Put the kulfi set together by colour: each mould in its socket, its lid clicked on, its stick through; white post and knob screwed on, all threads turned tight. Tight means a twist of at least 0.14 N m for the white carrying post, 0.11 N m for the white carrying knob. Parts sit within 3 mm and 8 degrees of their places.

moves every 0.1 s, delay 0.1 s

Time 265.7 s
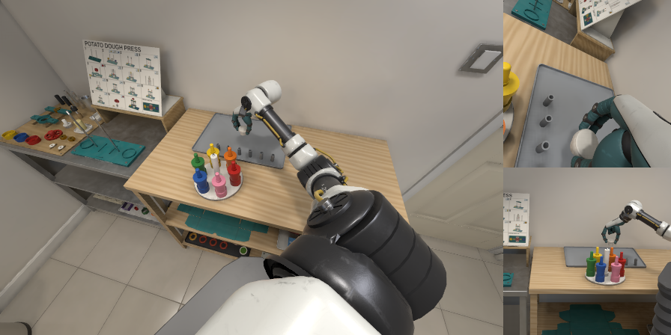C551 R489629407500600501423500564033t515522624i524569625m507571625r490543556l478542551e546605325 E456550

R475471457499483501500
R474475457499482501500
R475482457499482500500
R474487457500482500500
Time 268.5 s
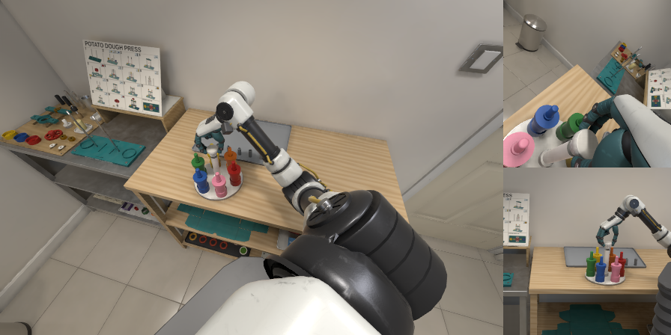C551 R465619367500600500401500511033t515522624i524569625m507570625r490543556l478542551e535614319 E456550

hold
hold
R499500499
R499498499
hold
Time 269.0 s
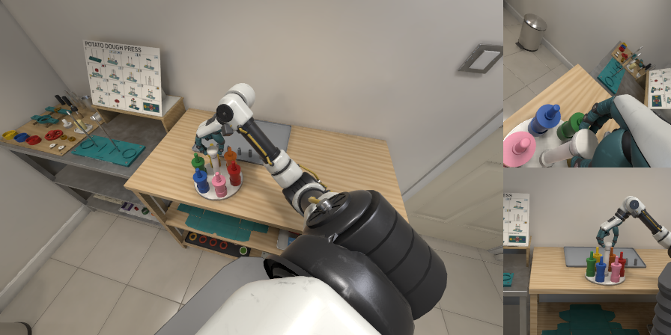C550 R465619367500600500401500511033t516521624i524569625m507570625r490543556l478542551e535614319 E456550

hold
R499499498500519500500
R499499498500538500500
R499498498500548501500t501513497i498495499m500495499
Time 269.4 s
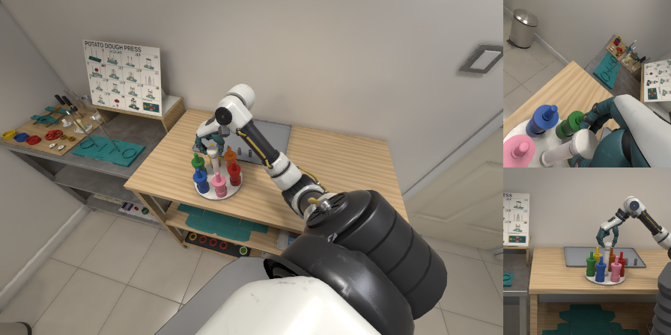C551 R465619366500600500403500526033t515521624i524569625m507570625r490543556l478542551e535615317 E456550

R498499499500549500500
R498499499501548500500
R498499498500548499500t501512498
R499499499500549499500
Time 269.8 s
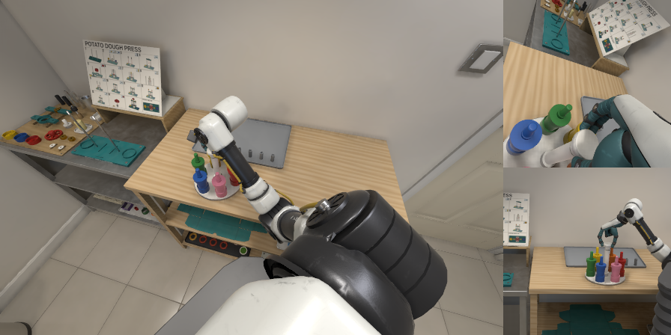C550 R465619367499600500438499579033t515521624i523569625m507570625r490543556l478542551e519625304 E456550

R499499499500551499500t502512498
R499499499500552499500
R498499498500551499500
R498499498500552499500
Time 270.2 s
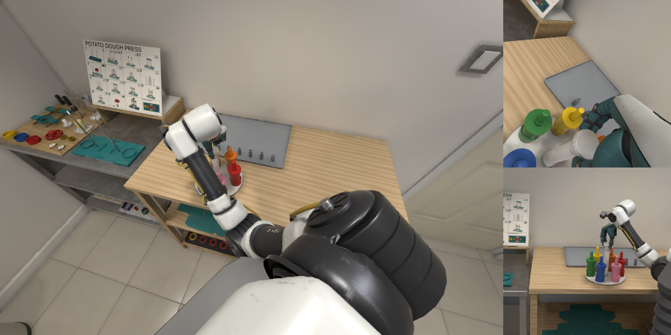C550 R465619367499600500493500600033t514522624i523569625m507571625r490543556l478542551e497624292 E456550

R498499498500552499500t503511498
R499498499500541499500t502505499i500497499m500497499
R500499498500523499500t500499500i500499500m500499500
R500499498500496500500t500497500i500502500m500502500
